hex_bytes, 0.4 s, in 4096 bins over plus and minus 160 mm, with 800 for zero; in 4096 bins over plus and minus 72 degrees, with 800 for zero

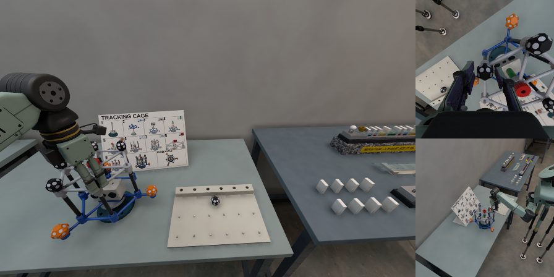R -321 332 290, 0 100 0, -88 0 47, 43. Base. Camera 580, 0 55 83, 100 0 0

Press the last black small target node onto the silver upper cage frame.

7E87E1687800800800A3D800800800
